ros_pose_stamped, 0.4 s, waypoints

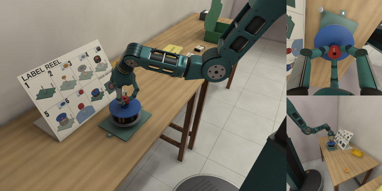R 417 308 130, 0 0 -100, -98 -22 0, 31, tips 0 -24 151, 21 12 151, -20 12 151. Base. Camera -205 602 687, 67 -41 -62, -52 -85 1
pose: {position: {x: 0.4171, y: 0.3082, z: 0.1299}, orientation: {x: 0.780, y: -0.626, z: 0.002, w: 0.001}}
gripper: {position: 0.0309}
thumb: {thumb_x: 0.0000, thumb_y: -0.0239, thumb_z: 0.1514}
index: {index_x: 0.0211, index_y: 0.0122, index_z: 0.1513}
middle: {middle_x: -0.0200, middle_y: 0.0115, middle_z: 0.1512}
base: {forward: 0.0000, left: 0.0000, turn_left: 0.000}

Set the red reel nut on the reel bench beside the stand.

pose: {position: {x: 0.4168, y: 0.3087, z: 0.1452}, orientation: {x: 0.779, y: -0.627, z: 0.002, w: -0.002}}
gripper: {position: 0.0159}
thumb: {thumb_x: 0.0000, thumb_y: -0.0168, thumb_z: 0.1485}
index: {index_x: 0.0112, index_y: 0.0062, index_z: 0.1470}
middle: {middle_x: -0.0101, middle_y: 0.0056, middle_z: 0.1469}
base: {forward: 0.0002, left: 0.0000, turn_left: 0.000}
